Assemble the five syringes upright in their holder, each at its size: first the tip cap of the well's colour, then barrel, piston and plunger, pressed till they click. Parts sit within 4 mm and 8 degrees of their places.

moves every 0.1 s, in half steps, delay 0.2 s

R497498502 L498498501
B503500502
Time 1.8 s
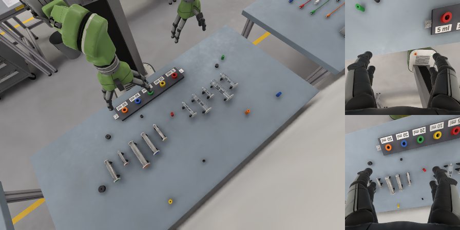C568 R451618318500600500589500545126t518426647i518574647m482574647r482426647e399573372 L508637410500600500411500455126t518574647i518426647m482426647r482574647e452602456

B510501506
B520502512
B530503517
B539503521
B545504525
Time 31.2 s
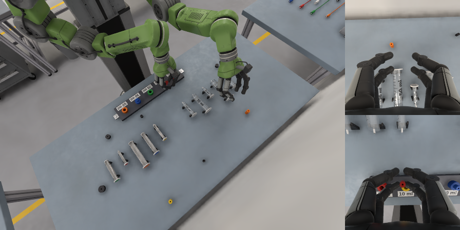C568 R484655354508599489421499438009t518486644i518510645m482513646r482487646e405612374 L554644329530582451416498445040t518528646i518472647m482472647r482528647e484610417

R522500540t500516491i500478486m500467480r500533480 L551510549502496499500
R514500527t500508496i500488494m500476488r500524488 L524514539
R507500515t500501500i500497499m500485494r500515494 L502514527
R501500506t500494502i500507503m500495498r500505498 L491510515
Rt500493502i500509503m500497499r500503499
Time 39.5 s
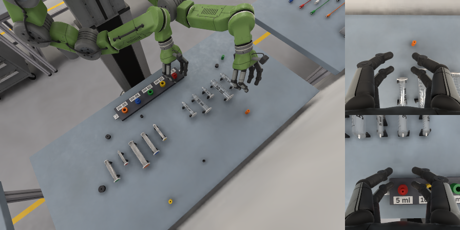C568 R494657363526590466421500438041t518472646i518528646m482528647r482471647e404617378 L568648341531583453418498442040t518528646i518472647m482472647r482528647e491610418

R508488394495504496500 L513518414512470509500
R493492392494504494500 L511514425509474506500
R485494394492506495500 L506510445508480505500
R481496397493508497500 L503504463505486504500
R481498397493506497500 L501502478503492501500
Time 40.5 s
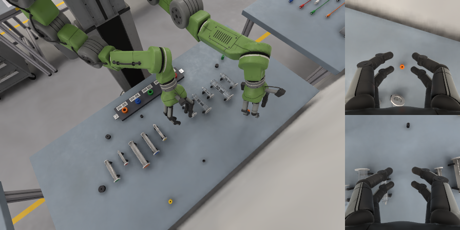C568 R497653306527586457416499446041t518472646i518528646m482528647r482471647e412616366 L574654316534591474440500420040t518528646i518472647m482472647r482528647e504598392

R481500397492506495500
R483498396492506495500
R483498396492506495500
R483498396493508497500
R483498396493508497500
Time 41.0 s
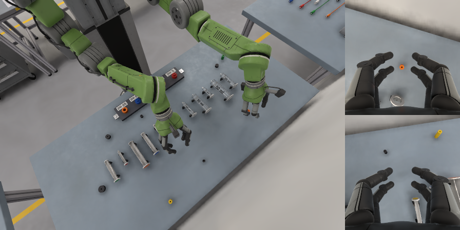C568 R493653277527583451413499451041t518472646i518528646m482528647r482471647e417615355 L574654315534591474440500420040t518528646i518472647m482472647r482528647e504598392

R484498397492506495500
R483498396492506495500
R483496396492506495500
R485496403493506497500
R487498421495506496500
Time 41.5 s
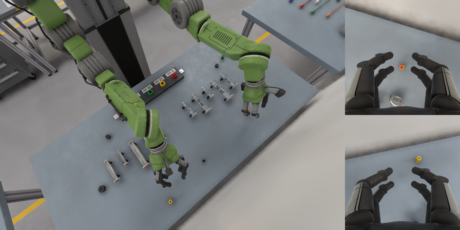C568 R489653248526580445410499457041t518472646i518528646m482528647r482471647e421611340 L574654315534591474440500420040t518528646i518472647m482472647r482528647e504598392

R491498442495504496500
R494496464
R496496479497502499500
R498498489
R498498497
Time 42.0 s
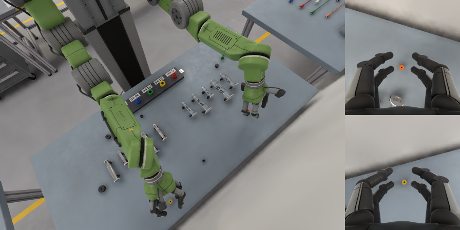C568 R486653228525577442408500460041t518472646i518528646m482528647r482471647e424604328 L574654315534591474440500420040t518528646i518472647m482472647r482528647e503598392

hold
hold
hold
R499498503
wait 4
L499498503
hold
hold
R499516505t500502500i500498500m500498500r500503499 L499516505t500498500i500503500m500502500r500498500
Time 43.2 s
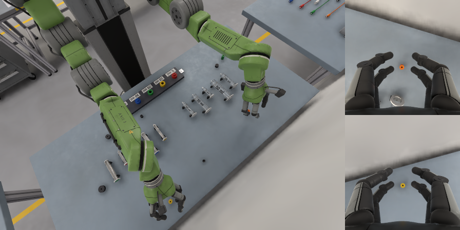C568 R486653226525577441408500461041t518472646i518528646m482528647r482471647e425603326 L574654315534591474440500420040t518528646i518472647m482472647r482528647e504598392

R499534505t500507500i500493500m500492500r500509499 L499534505t500493500i500508500m500508500r500492500
R499538505t500512500i500488500m500488500r500513500 L499540505t500488500i500512500m500512500r500488500
R499530503499500498500t500512500i500488500m500488500r500512500 L499530503t500488500i500513500m500512500r500488500
R498522504r500507500 L498520504t500498500i500504499m500504499r500496499
R498512504t500506498i500490497m500489497r500510497 L498510501t500490496i500516494m500515494r500484494
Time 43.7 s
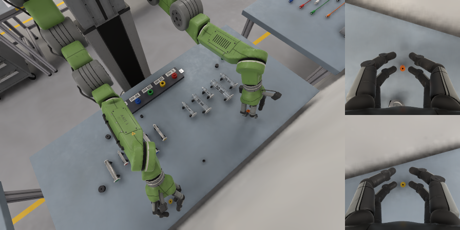C568 R486659226525577441408500461023t518481647i518520647m482520647r482481647e425605327 L574660316534591475440500420022t518519647i518481647m482481647r482520647e504600392

Rt500501500i500499500m500498500r500502500 Lt500496500i500504500m500504500r500496500
Rt500503499i500496499m500495498r500505498 Lt500493498i500510497m500510497r500490497
Rt500511496i500485494m500482492r500518492 L498498504t500488494i500518490m500522489r500478489
Rt500520490i500472484m500470483r500530483 Lt500482490i500527483m500531482r500469482
Rt500518490i500474484m500468481r500532481 Lt500488493i500517489m500525486r500475486
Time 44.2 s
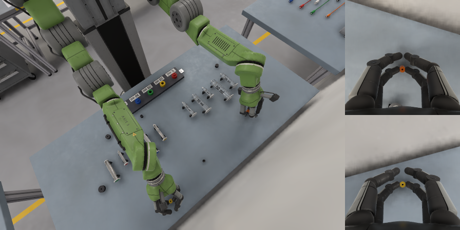C568 R486662227525576441408500461006t518489645i518511645m482513646r482487646e425606327 L574663316534591474440500420000t518509645i518494644m482488646r482512646e504601392

Rt500512494i500483490m500474486r500526486 Lt500496498i500507497m500515493r500484493
Rt500504497i500493496m500483492r500517492 Lt500503501i500497501m500505498r500494498
Rt500497500i500503501m500493497r500508497 Lt500507502i500492503m500501500r500499500
Rt500494502i500508503m500498500r500503500 Lm500501500
Rt500495502 Lt500500499i500500499m500507497r500493497
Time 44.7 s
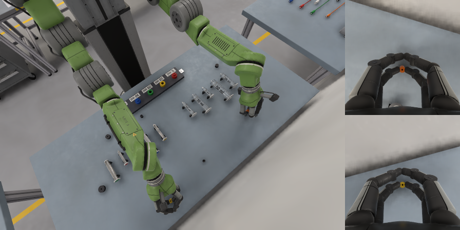C568 R486662227525576441408500461000t518494643i518504642m482511645r482488645e425606327 L574663316534591474440500420000t518509644i518496642m482488645r482512645e503601392

Rt500501499i500498499m500490496r500510496 Lt500487494i500516492m500521490r500480490
Rt500513494i500482491m500477488r500523488 Lt500479489i500528483m500532481r500468481
Rt500521489i500471483m500466480r500533480 Lt500483491
Rt500517491i500477485m500467480r500533480 Lt500490495i500514492m500523488r500476488
Rt500509495i500486492m500475487r500525487 Lt500497499i500504498m500514494r500486494
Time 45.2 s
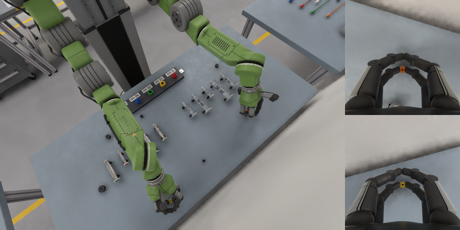C568 R486662227525576441408500461000t518493643i518504642m482512645r482488646e425606327 L574663316534591474440500420000t518507642i518497641m482489645r482512645e504601392

R496492505t500502498i500495497m500484493r500516492 L498490501t500504501i500495502m500505498r500495498
R496480512501496502500t500495501i500505502m500494498r500507498 L498468501t500507502i500490504m500501500r500499500
R497470525505490504500t500493502i500509503m500498499r500503499 L485452502m500501500
R495472545509482506500 L448454504t500498499i500503499m500510496r500490496
R492480559512476509500t500503499i500496498m500488495r500512495 L415466503t500486493i500520489m500523488r500477488
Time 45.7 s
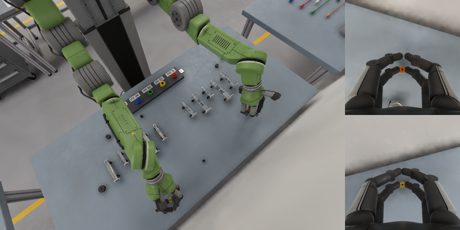C568 R485659228526577442409500459000t518491643i518506643m482512646r482487646e424606328 L574659316534590474440500420006t518513644i518491644m482487645r482513646e503600392

R490484565513472511500t500515493i500480490m500475487r500525487 L396480503501502502500t500479489i500530482m500532481r500468481
R493482565513472511500t500522489i500471483m500466480r500534480 L392490500t500485492i500521487m500530482r500469482
R493484565513472511500t500516492i500479487m500468481r500532481 L392494500505504504500t500492497i500511494m500522489r500478489
R495486564515472512500t500508496i500488494m500477488r500524488e492486514 L393490502506506506500t500499500i500502500m500512495r500487495e476504503
R496490566515472512500t500501499i500497499m500486494r500515494 L395486501507506507500t500506502i500492503m500503499r500497499
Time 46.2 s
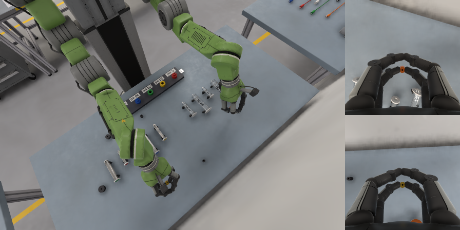C568 R484655242530584455419498442000t518493642i518504641m482511645r482488646e420607334 L553652316533591474439499421000t518507642i518497641m482489645r482511645e491604398

R496492563513472511500t500494502i500507503m500496499r500505498 L395484501508508509500t500507503i500490504m500501500r500499500
R494498555512478509500t500493503i500510504m500498500r500503499 L393482502511510510500t500505501i500493502m500503499r500498499
R496498540510484505500t500495501i500507502m500496498r500505498 L393482502511512510500t500492497i500511495m500517493r500483493
R497500525508490505500t500508496i500489494m500481491r500519491 L393490502511512510500t500481490i500526485m500529484r500471484
R498500515505494504500t500519490i500474485m500469482r500531482 L395500501510512513500t500480490i500527484m500532481r500468481
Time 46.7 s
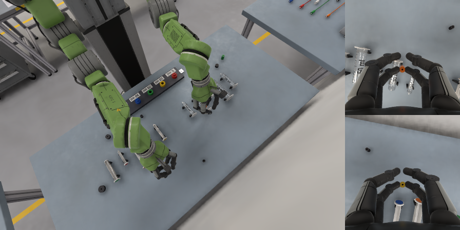C568 R483653260531591473436499423008t518487645i518511644m482513646r482487646e418606338 L522648316525594478433501426009t518514645i518489644m482487645r482513646e481604401

Rt500520490i500473484m500467480r500534480 L395510501510512513500t500489494i500516491m500526485r500474485
R500498504500498500500t500511494i500484491m500472484r500528484 L395520501512510512500t500496498i500506497m500517492r500483492
R499498503t500504498i500493497m500481491r500519491 L398530502511510510500t500503501i500497502m500507497r500492497
Rt500497501i500503502m500490496r500510496 L409536501509512511500t500508503i500489504m500501500r500499500
Rt500492503i500510505m500498500r500502500 L431538502508510509500i500490504m500501500
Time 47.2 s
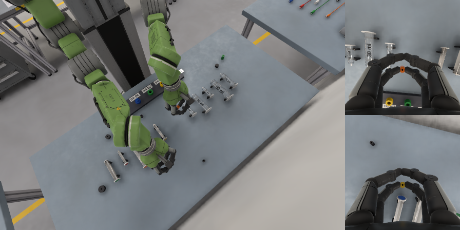C568 R482653263530592477440500420000t518493642i518504641m482511645r482489645e418605339 L494650316515598485426501433000t518508642i518497641m482489645r482512645e473603401

Rr500503499 L454532502504506507500t500498499i500502499m500510496r500490496
Rt500502499i500498499m500488495r500512495 L479528504503504505500t500485493i500519490m500523488r500477488
Rt500515493i500480489m500475487r500525487 L495518503t500478488i500529482m500532480r500468480
Rt500522488i500470481m500466479r500534479 L501508502499502503500t500485492i500521487m500530482r500469482
Rt500516492i500479487m500468481r500532481 Lt500493496i500511494m500522489r500478489
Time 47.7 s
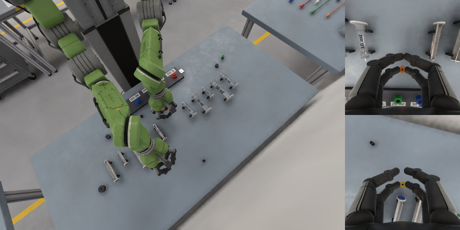C568 R482653263530592477440500420004t518489644i518509644m482512646r482488646e417605339 L480660316508599490421500438000t518508642i518497641m482488645r482512645e469605399

Rt500508496i500489494m500476488r500524488 L499500503500500500500t500500501i500502500m500512495r500488495
Rt500501500i500498500m500485494r500515494 Lt500507503i500492504m500503500r500497500
Rt500494502i500508503m500495498r500505498 L499498503t500508503i500490504m500501500r500499500
Rt500492503i500510504m500497499r500503499 Lt500504501i500494502m500504499r500496499
R499496503t500495501i500507502m500496498r500504498 L501496502t500491496i500512494m500518492r500482492
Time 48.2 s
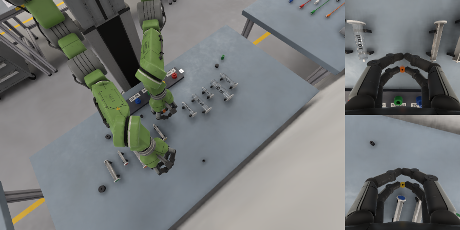C568 R482653263530592477440500420000t518493642i518504642m482511646r482488646e417605339 L480660316507599490421500439000t518510643i518495642m482488645r482512645e469606399

R499486503t500508496i500489494m500481491r500519491e501500497 L501486502t500480490i500527485m500530483r500470483e502472499
R499468503t500520490i500473485m500469482r500531482e501466497 L499470503t500481490i500526484m500532481r500468481e502454499
R499452503t500520490i500473484m500467480r500533480e502442499 L499454503t500489494i500515491m500526485r500474485e502448499
R499446505t500511494i500484491m500472484r500528484e502438499 L498446504t500496498i500505497m500517492r500483492e501446497
R499444503t500504498i500493497m500481491r500519491e502446496 L500444504t500503501i500496502m500508497r500492497e501446497
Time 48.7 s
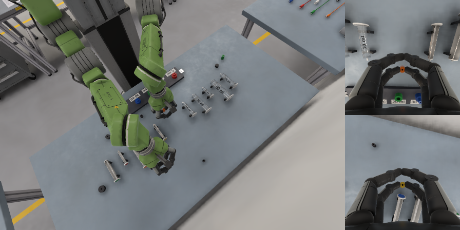C568 R482648262530592477440500420000t518493642i518504641m482511645r482488645e417603339 L480656316507599490421500439000t518508642i518498641m482489645r482512645e469601399

R501450502t500497501i500503502m500490496r500510496e502450496 L499450503t500508503i500489505m500501500r500499500e501452497
R501462502t500492503i500510504m500498499r500502499e502460496 L501462502i500490504m500501499e501462497
R501478502r500503499e502476496 L501478502t500498500i500502499m500510496r500490496e501476497
Rt500501500i500499500m500490496r500510496 Lt500485493i500520489m500523488r500476488
Rt500514494i500482491m500476488r500524488 L499498503t500478489i500529482m500532481r500468480
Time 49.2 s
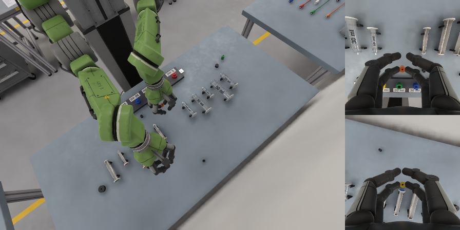C568 R482636263530592477440500420006t518488644i518509643m482513646r482487646e417589339 L480643316507599490421500439011t518515645i518488645m482487646r482513646e469588399

Rt500522488i500470482m500466479r500534479 Lt500484491i500522486
Rt500517491i500477486m500467480r500533480 Lt500492496i500511494m500523488r500477488
Rt500509496i500488494m500475488r500524488 Lt500499499i500502499m500514494r500487494
Rt500502499i500497499m500485493r500515493 Lt500506502i500492504m500504499r500497499
Rt500495502i500507503m500494498r500506498 Lt500508503i500489505m500501500r500499500 B497496500
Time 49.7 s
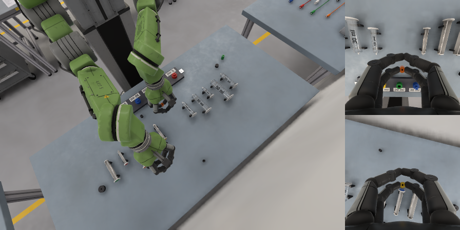C568 R482636263530592477440500420000t518493642i518504641m482511645r482489645e417588339 L480643316507599490421500439000t518508642i518497640m482488645r482511645e469587399

Rt500492503i500510504m500497500r500502500 Li500491504m500501500r500499500 B490486500
Rt500494502i500508503m500497499 Lt500493497i500509495m500515493r500484493 B481472500
Rt500507497i500490496m500483492r500517493 Lt500481491i500526486m500528485r500472485 B474462500
Rt500519490i500475486m500470483r500530483 Lt500479489i500528483m500532481r500468481 B470458500
Rt500521489i500472482m500467479r500534479 Lt500486492i500520487 B471459499
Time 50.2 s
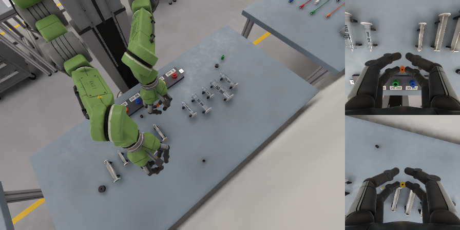C568 R475636262529593477440499420010t518486645i518512645m482512646r482487646e410588339 L473644316506599490421499439000t518510643i518494642m482488645r482512645e462587399

Rt500512494i500483490m500471484r500529484 Lt500492496i500511494m500522488r500477488 B477466500
Rt500505497i500492496m500480490r500520490 Lt500499499i500502499m500513494r500486494 B486478500
Rt500498501i500502501m500490496r500511496 Lt500506502i500492504m500504499r500496499
R518502503t500492503i500510504m500498500r500502499 Lt500508503i500489505m500501500r500499500
Rr500503499 Lt500506502i500492503m500503499r500498499
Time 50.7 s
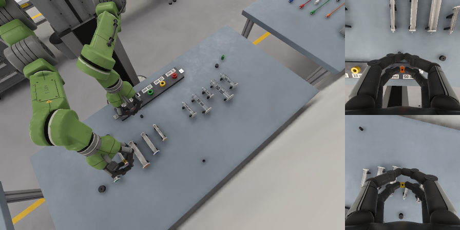C568 R450636261531592477440500420000t518493642i518504641m482511645r482488646e388588337 L447643314508599490421501439000t518509642i518496641m482488645r482512645e439587397

Rt500501499i500498499m500488495r500512495 Lt500492497i500510495m500517492r500483492
Rt500515493i500480490m500475487r500525487 Lt500481491i500526485m500529484r500471484
Rt500522488i500471482m500466479r500534479 Lt500480489i500527483m500532481r500468481
Rt500515492i500479487m500468481r500532481 Lt500486492i500519488m500530482r500470482
Rt500508496i500489494m500476488r500524488 Lt500493497i500510495m500522489r500478489
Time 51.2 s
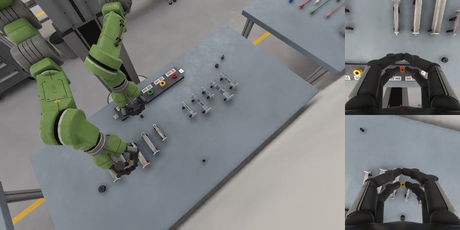C568 R453636261530592477440500420000t518493642i518504641m482511646r482488645e387588337 L451643314507599490421500439000t518508642i518497640m482489645r482511645e440587398

Rt500501500i500498500m500485494r500514494 Lt500501500i500501500m500512495r500487495
Rt500494503i500508504m500495499r500505499 Lt500507502i500491504m500503499r500497499
Rt500492503i500510504m500497499r500502499 Lt500508503i500489505m500501500r500499500
Rt500496501i500505502m500494497r500506498 Lt500503502i500494503m500504499r500496499
Rt500509495i500487493m500480490r500520490 Lt500490497i500513494m500518492r500482492
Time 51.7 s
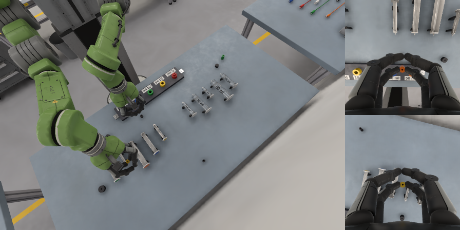C568 R453636261530593477440500420002t518490644i518508643m482512646r482488646e387588337 L450643314507599490421500439003t518512643i518493643m482487645r482513646e439587397

R497498502t500520489i500473483m500468481r500532481 Lt500479490i500527484m500530483r500470483
Rt500519490i500474484m500467480r500534480 Lt500481489i500526483m500532480r500468480
Rt500512494i500484491m500471484r500529484 Lt500489493i500516490m500527484r500473484
Rt500505498i500493497m500480490r500520490 Lt500496498i500507497m500518491r500482491
Rt500498501i500502502m500489496r500510496 Lt500503501i500497502m500509497r500491497
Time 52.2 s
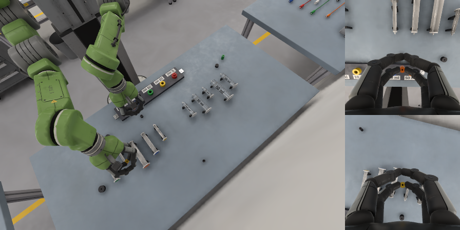C568 R452636261530592477440500420000t518494642i518504640m482511645r482489645e387588337 L450643314507599490421500439000t518507642i518497640m482489645r482511645e439587397

Rt500492503i500510504m500498499r500502499 Lt500508503i500489505m500501500r500499500
Rr500503499 Lm500501500r500499500
Rt500498501i500504502m500494498r500506498 Lt500498499i500503499m500511495r500489495
Rt500511496i500485494m500480491r500520491 Lt500485493i500521489m500524487r500475487
Rt500521490i500472484m500468482r500532482 Lt500479489i500529482m500532481r500468481
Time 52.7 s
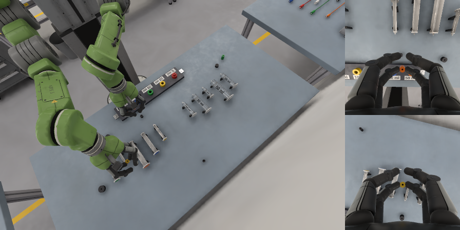C568 R452636261530592477440500420010t518486645i518512644m482513646r482487646e387588337 L450643314507599490421500439010t518515645i518488645m482487646r482513646e439587397

Rt500519490i500473483m500467480r500533480 Lt500486493i500520488m500530483r500470483
Rt500511494i500484491m500473485r500527485 Lt500493497i500509495m500521490r500479490
Rt500503498i500494497m500482492r500518492 Lt500501500i500501500m500511495r500488495
Rt500496501i500503502m500491497r500509497 Lt500507503i500490504m500502500r500498500
Rt500492503i500509504m500498500r500502500 Lt500508503i500490504m500501500r500499500
Ri500509503m500497499r500503499 Lt500505502i500492503
